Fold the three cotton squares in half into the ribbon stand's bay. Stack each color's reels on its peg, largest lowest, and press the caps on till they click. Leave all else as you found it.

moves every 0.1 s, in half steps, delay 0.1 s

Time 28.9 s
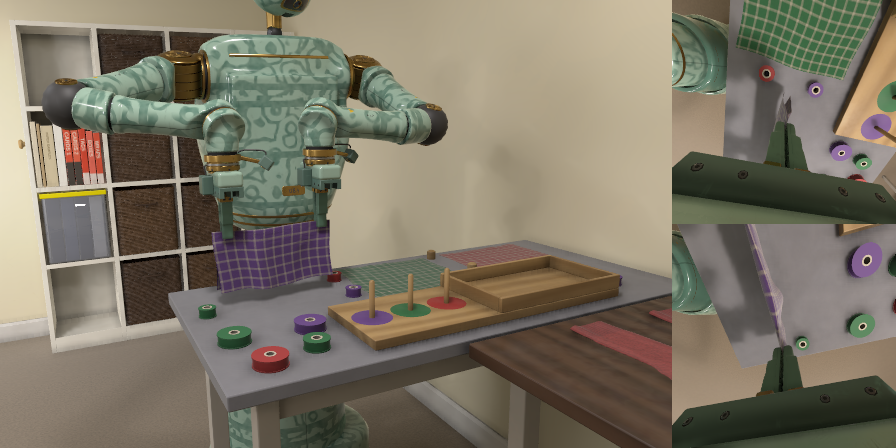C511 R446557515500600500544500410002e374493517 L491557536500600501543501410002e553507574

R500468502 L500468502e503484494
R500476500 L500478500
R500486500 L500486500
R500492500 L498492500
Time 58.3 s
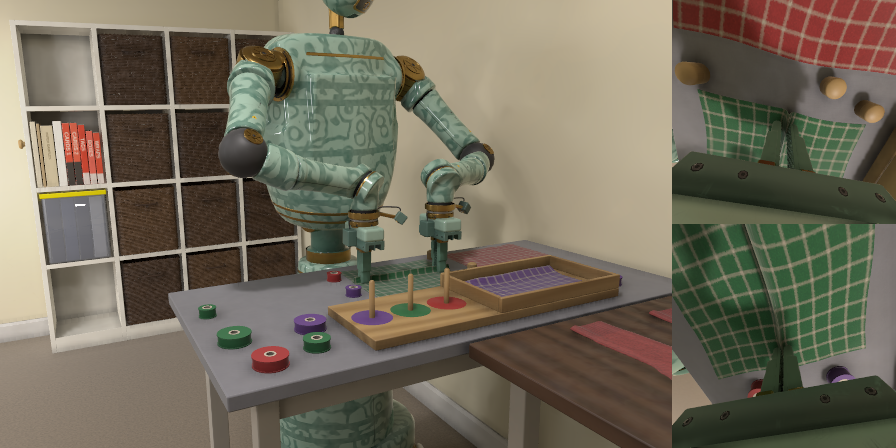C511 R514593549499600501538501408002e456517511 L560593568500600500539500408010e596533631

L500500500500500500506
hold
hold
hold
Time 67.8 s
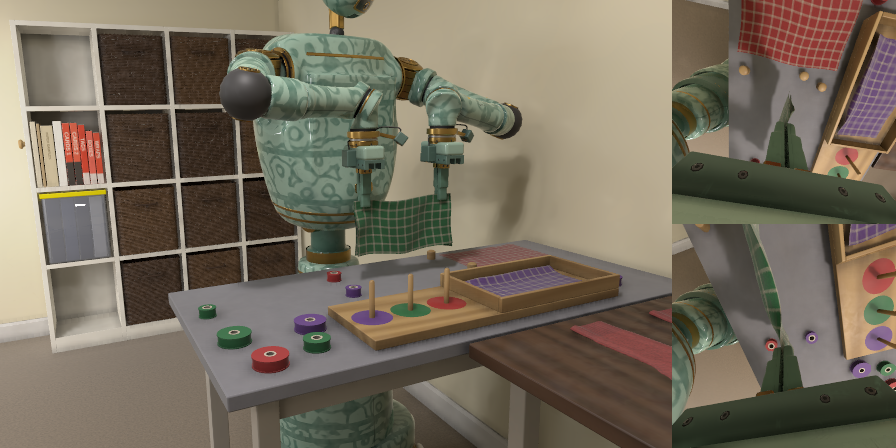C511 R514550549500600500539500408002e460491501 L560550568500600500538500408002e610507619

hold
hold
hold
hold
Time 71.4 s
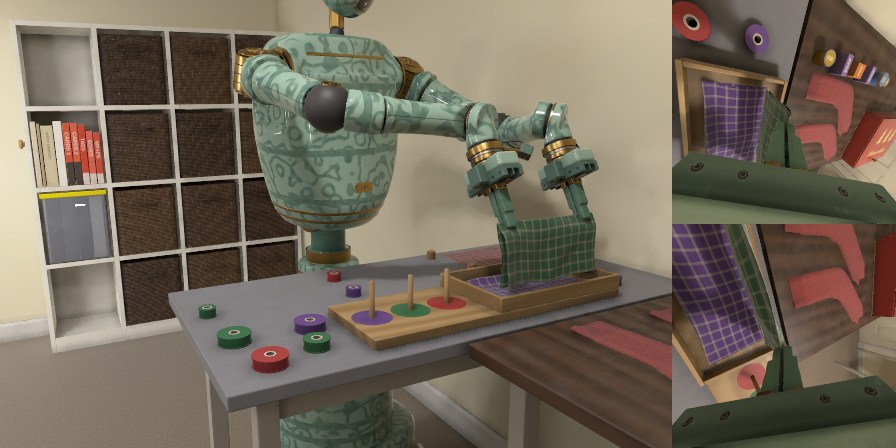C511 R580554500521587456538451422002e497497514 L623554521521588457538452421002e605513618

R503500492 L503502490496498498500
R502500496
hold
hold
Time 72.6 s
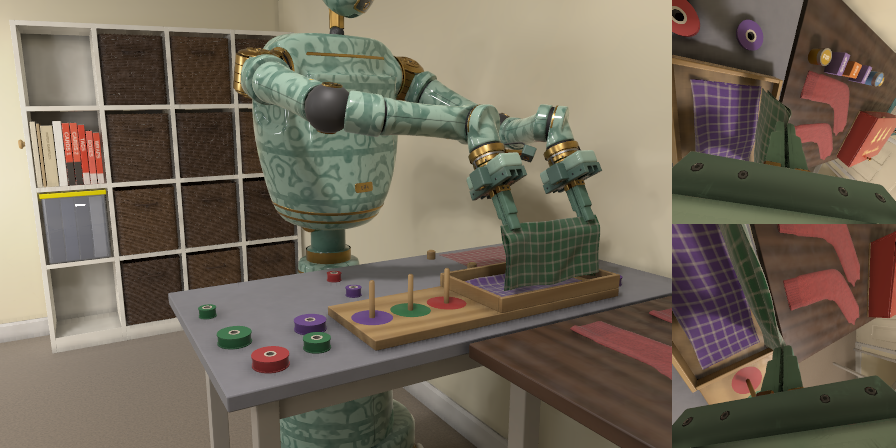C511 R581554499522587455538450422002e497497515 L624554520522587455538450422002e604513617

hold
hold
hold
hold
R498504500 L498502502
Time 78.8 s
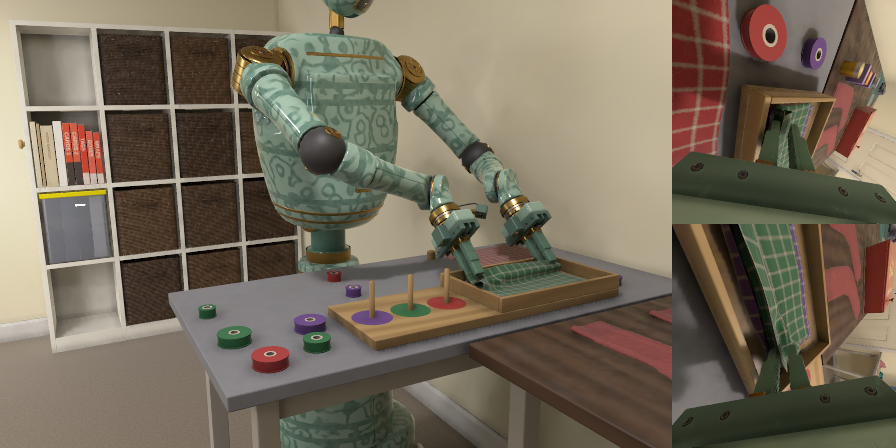C511 R570582520531571436531429437013e493518523 L614582541531570436531429437013e601533648

hold
hold
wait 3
R500496502 L498496502
R498494504 L496494504
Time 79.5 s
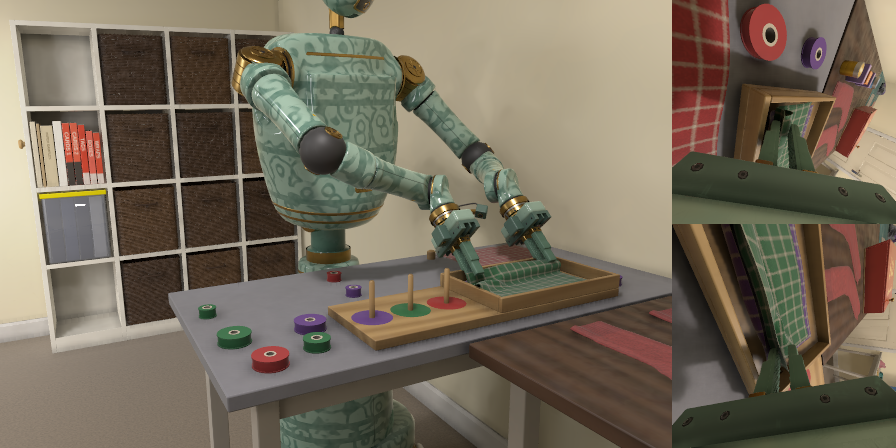C511 R570582520531571436531429437013e493518523 L614582541531570436531429437013e601533649

R497490506 L497490506
R495486509 L495486509
R495484511 L493484511
R495482513 L493484511500500502500
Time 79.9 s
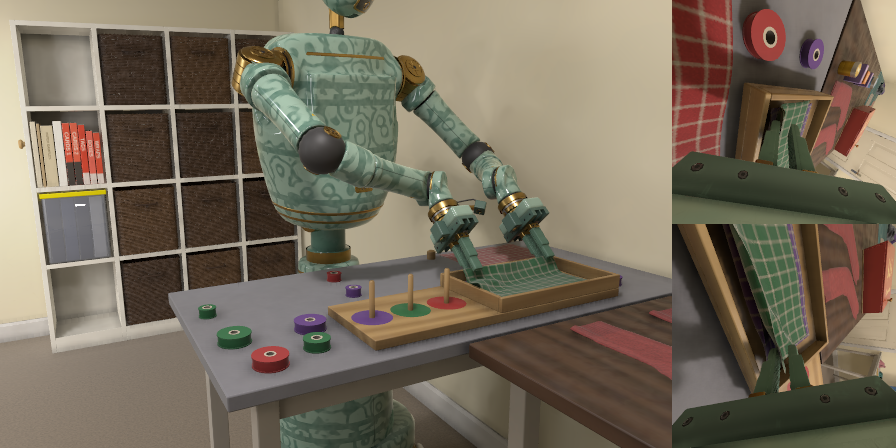C511 R570579522531571436531429437013e493517522 L613579543531570436531429437013e601533651

R495482513e504492496 L493482511502500502500
R495480513504502502503 L493478513504500502503
R494474515509502505500 L493474513509500505500
R494468515513500507500 L491468513513500507500
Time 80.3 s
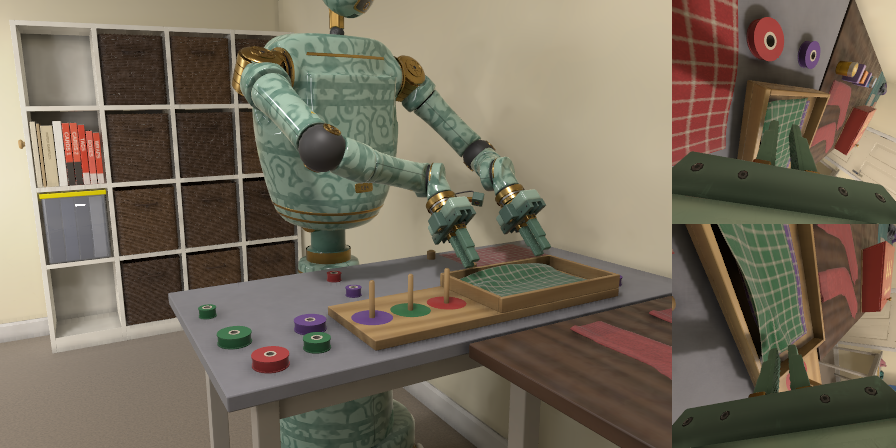C511 R569576525530572438531431435013e493516521 L612576546530573438532431435016e602532652

R494466515515500506500 L491466513515500506500
R493466513515500506500 L491466513515500508500
R493474511511500507500 L495474511513500507500
R497484506507500505500 L497484506508500503500
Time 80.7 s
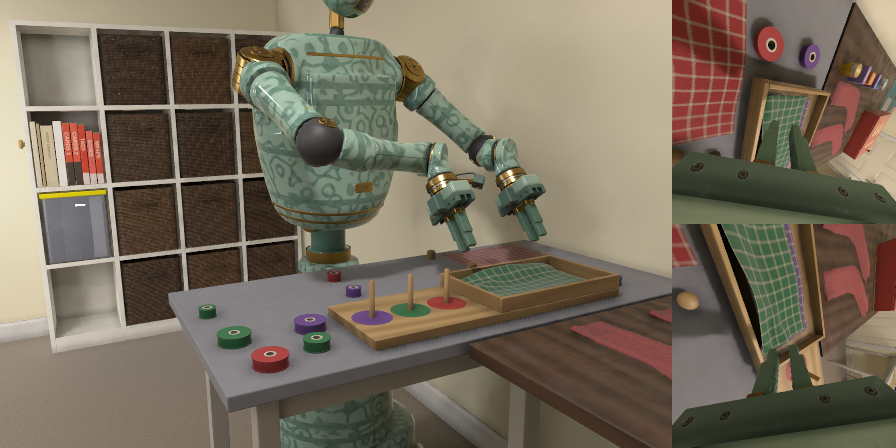C511 R567568528526580446535440428016e492513519 L610569549526580446535440428016e606528650

R498492504504500502500 L498490502
hold
hold
hold
R504504500506502503496 L498504496506500503496
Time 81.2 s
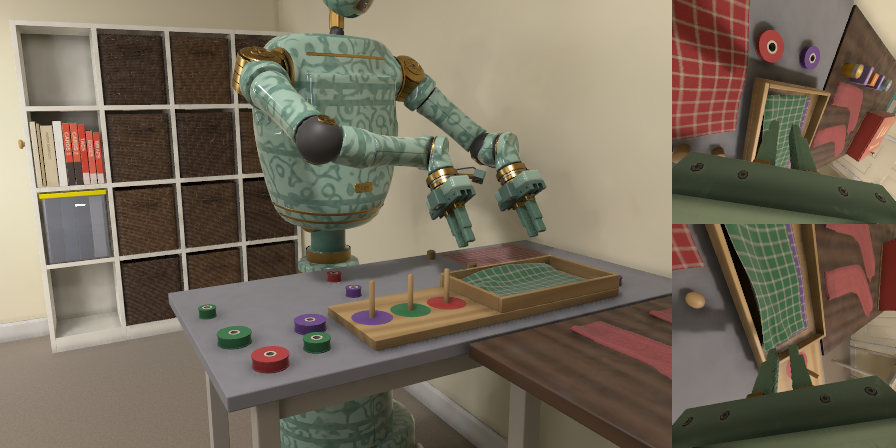C511 R567567528525582448536442427016e492512518 L610567549525582449536443426016e607527649

R508508497513502507493 L495508493513500509493
R511512495519500510500 L492512487520500512500
R515516494526500513500 L490516485526502513500
R517516494530500513500 L490516483528502513500
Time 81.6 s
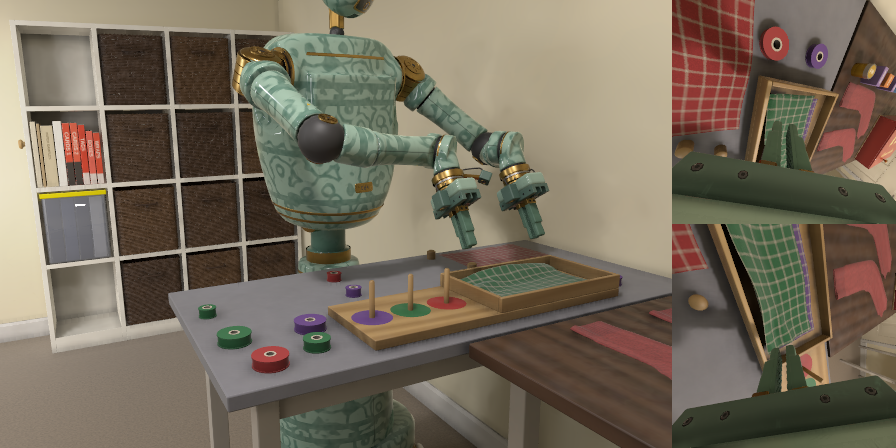C511 R569569528519589458538454420008e494511519 L609569547520589459539454420008e606526640

R516514496530500513492 L490516483528500515492
R516514496528500513500 L490516485528500515500
R516516496528500513500 L490516485528502515500
R514518496525500511500 L491518489526502513500
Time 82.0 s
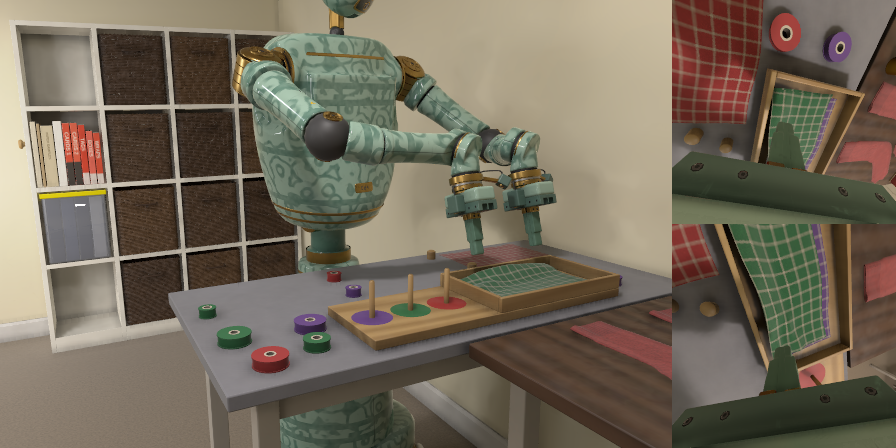C511 R572573527511597476542474413000e497511521 L608573544511597476542474413000e604523630

R508524499521500510500 L491524493521500510500
R504528502517500508500 L491528495517500508500
R504530500515500506500 L494528497515500508500
R502524500511500505500 L498524498511500505500
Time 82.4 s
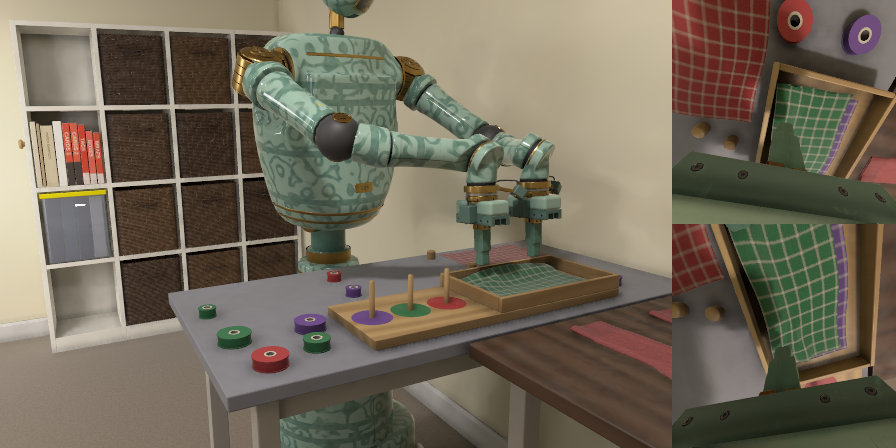C511 R575579526502600495543495410000e503512526 L606579541502600495543495410000e598520616

R502516502508500503500 L498518498508500503500
R500508502 L498508500
L498502500
hold
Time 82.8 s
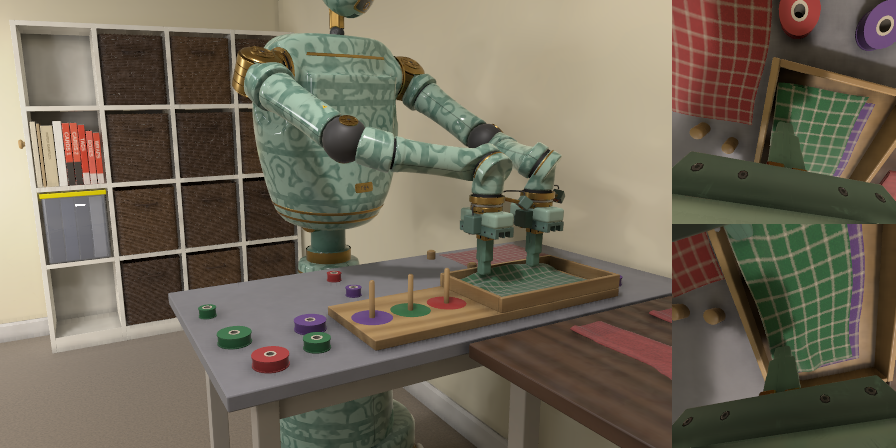C511 R575582526500600500543500410000e504513528 L606582541499600500543500410000e596520613

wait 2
R500500500
R500502500 L498500502
R498504502 L498504502
R498506502 L498508502
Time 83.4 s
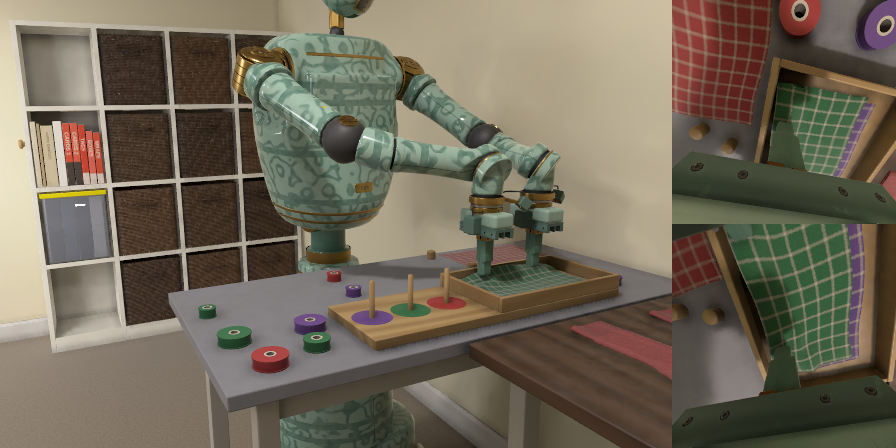C511 R575582526500600500543500410000e504513528 L606582541500600500543500410000e596520613

R498508502 L498508502
R498508502 L498508504
R498508502 L498508504
R498508502 L498510504
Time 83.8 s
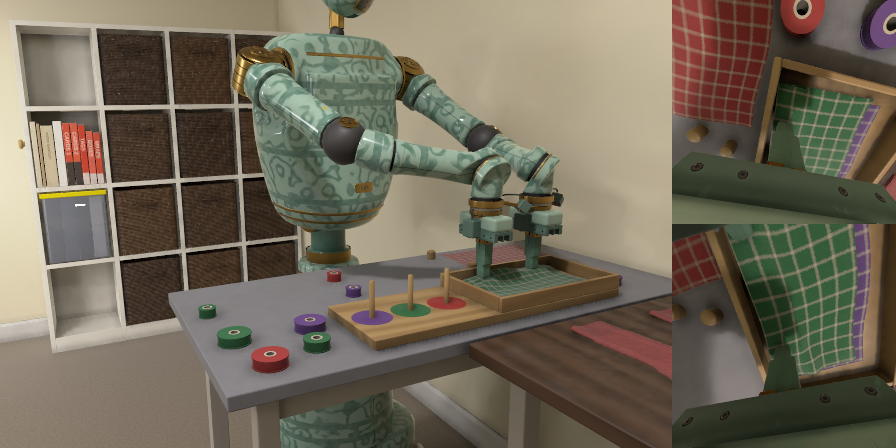C511 R575584527500600500543500410000e504513529 L606584541500600500543500410000e596521613

R498510502 L498512502
R498510502 L498508502
R498508502 L498506504
R498506502 L498506502
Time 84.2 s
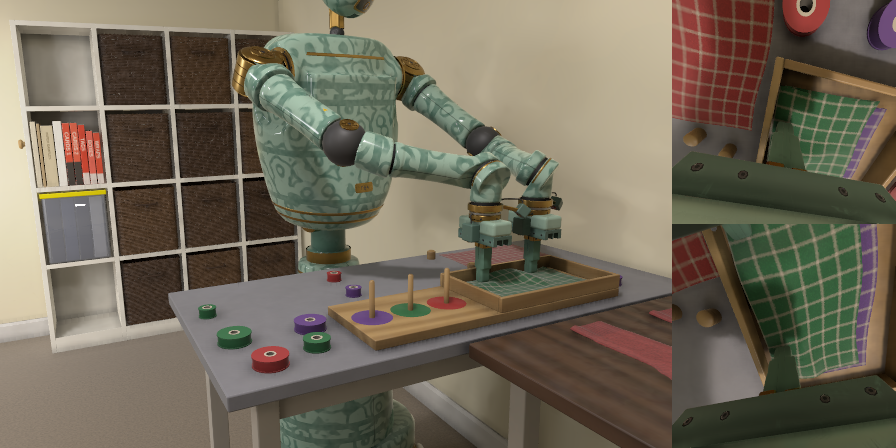C511 R575587527500600500543500410000e504515530 L606587542500600500543500410000e595522614

R498506502 L500506502
R500498500 L500498500
hold
L500500500
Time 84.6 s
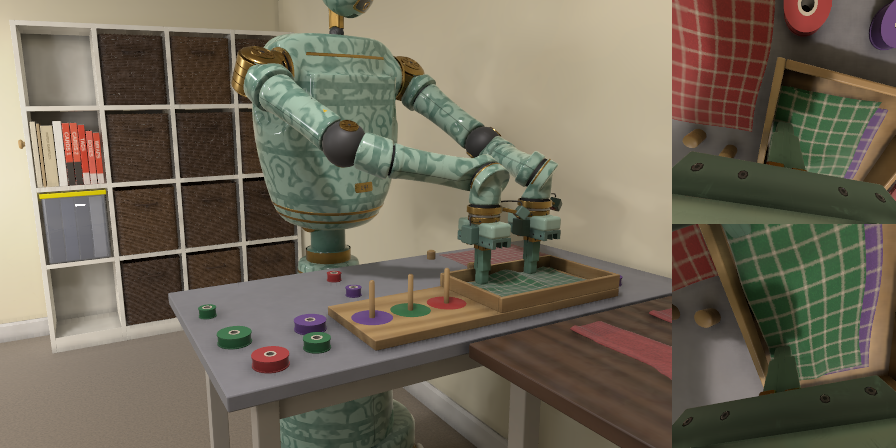C511 R575587527500600500543500410000e504515530 L606587542500600500543500410000e595522614

hold
hold
hold
R500492502 L500492500
R500482502 L500484500
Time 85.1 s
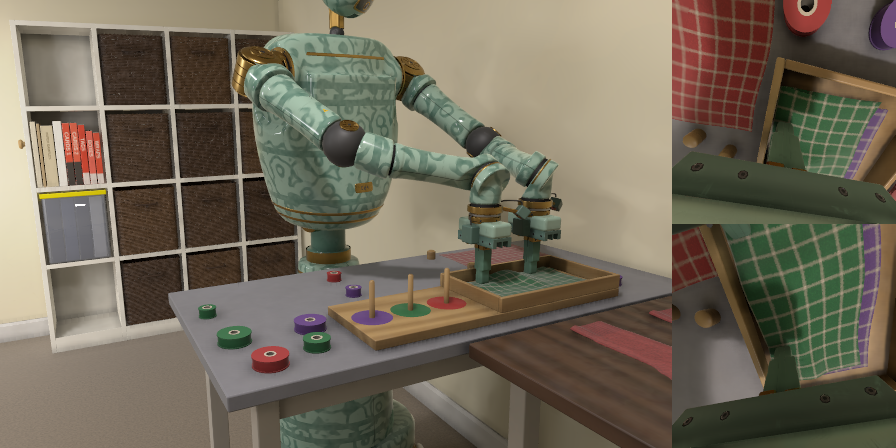C511 R575587527500600500543500410000e504515530 L606587542500600500543500410000e595522614

R500472502 L500474502
R498464504498500500515 L500464504500500500515
R498462514498502500500 L503462510500502500500
R497466527500506500521 L508466519500506500517
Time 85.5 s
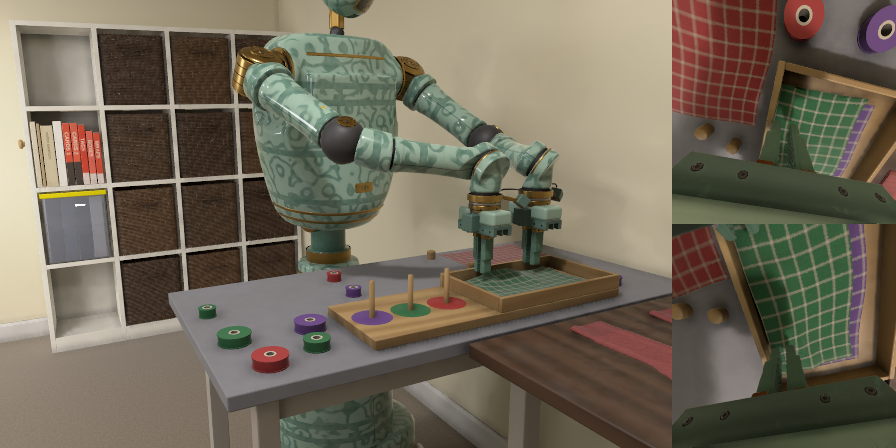C511 R575580528500600499543499410015e503513528 L606580543500600500543500410015e597520615

R495472543500510500500 L516472536500510500500
R493478559500514500514 L524478550500514500515
R492482567502516500500 L527482555500516500500
R492482569502516500507 L527482555500516500507
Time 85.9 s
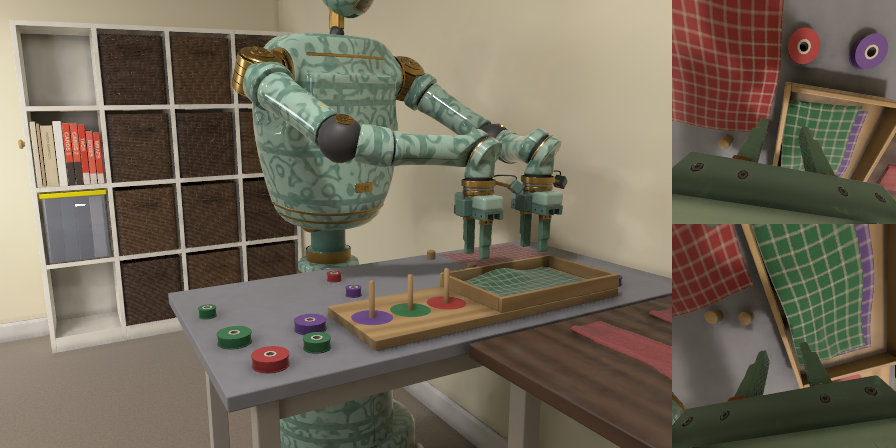C511 R574575539500600499535499406043e502512526 L610575551500600500535500406044e603520623

R492484567500516500500 L524484554500516500500
R493486563500516500500 L522486550500516500500
R495490547500512502500 L516488536500512500500
R495492529502508502500 L511492523502506500500
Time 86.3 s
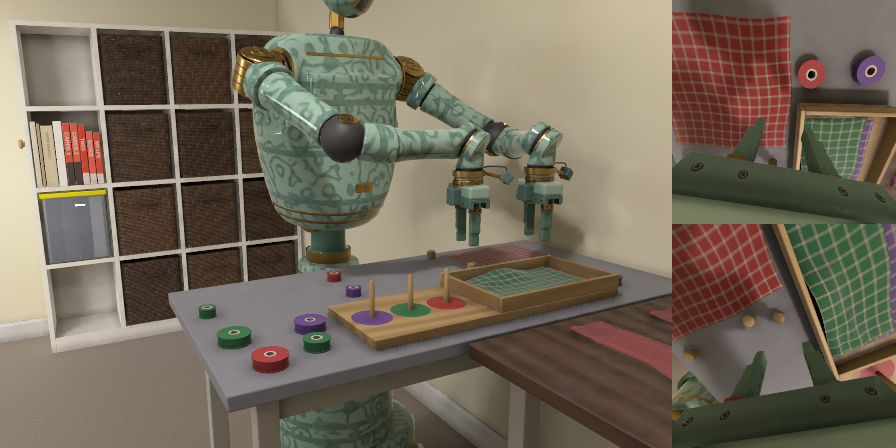C511 R572572553500600499523499403050e503512527 L615572563500600499523499403051e609519635

R498496514 L505496511502504500500
R498500504500500500500
L498500500
hold
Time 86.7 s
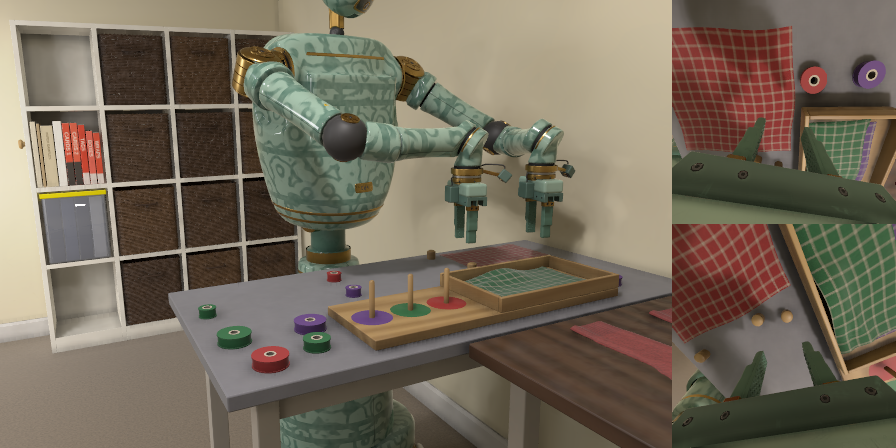C511 R571571556500600500521500402050e504512528 L616571565500600500521500402051e611519638

hold
hold
B499500505
B497501518
B494501536
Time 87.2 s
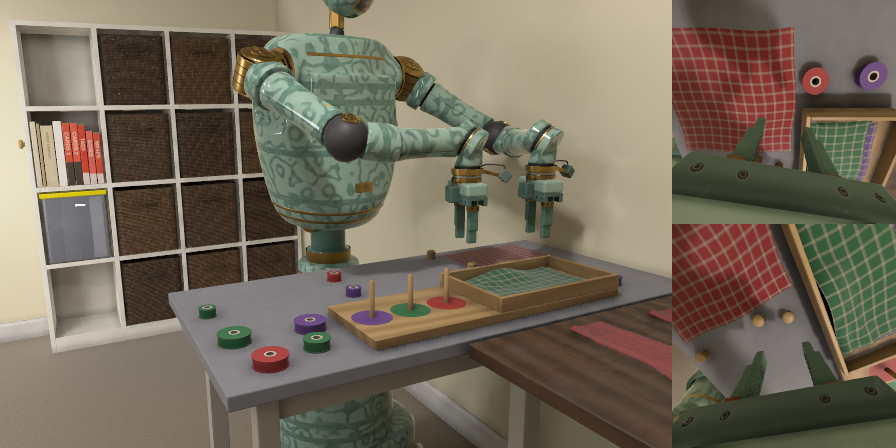C511 R572571556500600500522500403050e505512528 L616571566500600500522500403051e610519638

B492501550
B491501556
B491501554
B493501544
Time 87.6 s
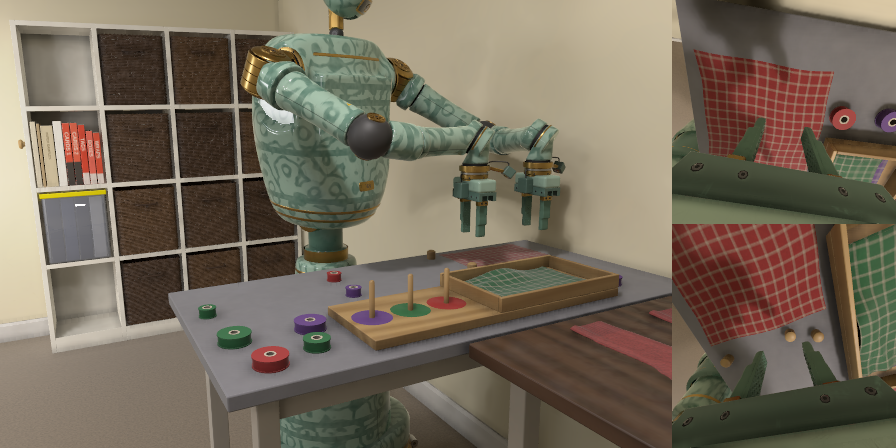C511 R580571573500600500537500407050e517512533 L622571590500600500537500407051e606519657

B495501529
hold
hold
hold
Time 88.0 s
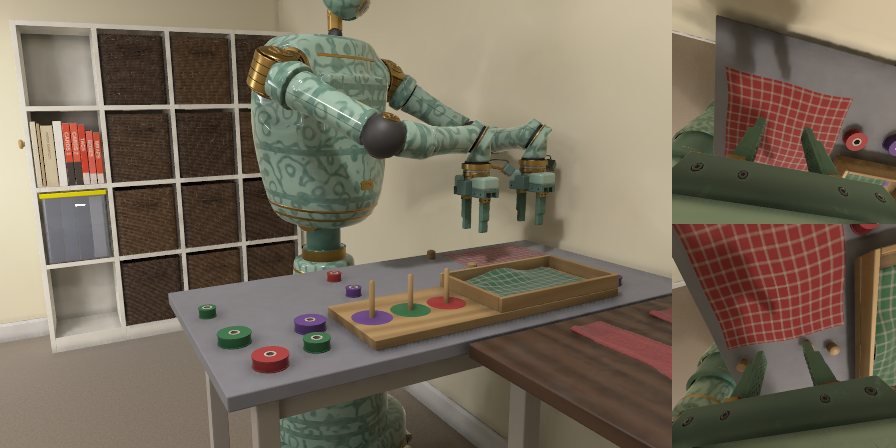C511 R583571581500600499544500410050e524512538 L624571601500600500543500410051e601519670

hold
hold
hold
hold
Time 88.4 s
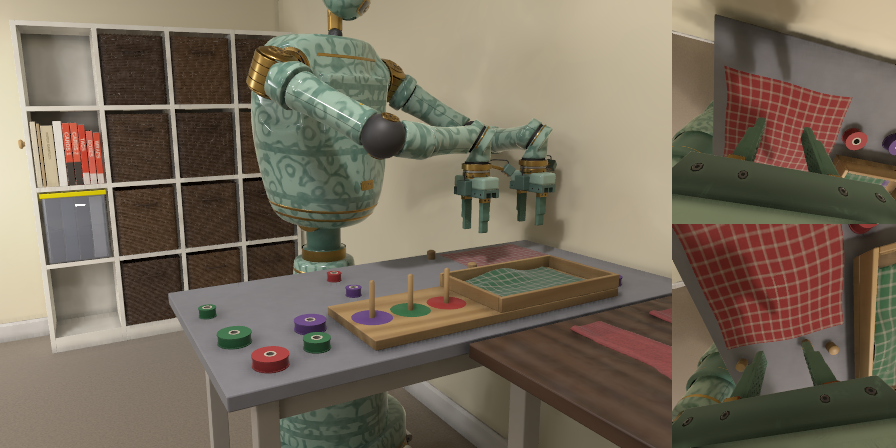C511 R583571581500600499543500410050e524512538 L624571600500600500543500410051e602519669

R500508500 L502508500
R500518502 L504518502
R502530502 L507530505
R502542502 L509542505
